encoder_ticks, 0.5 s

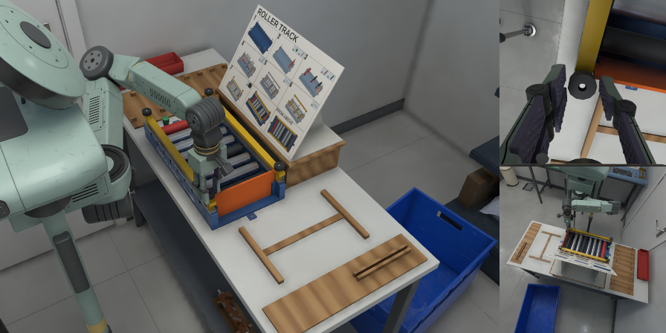R joints -73 110 61 142 55 91 3, 477 -28 132, 0 0 -100, 98 21 0, 35. Torso joints 618. Base. Camera 86 -857 1076, 38 62 -68, 86 -52 1
1216,3296,2744,3665,2679,3083,2085,35,618,0,0,2048

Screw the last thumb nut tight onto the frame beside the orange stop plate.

1208,3306,2746,3666,2677,3070,1380,35,618,0,0,2048
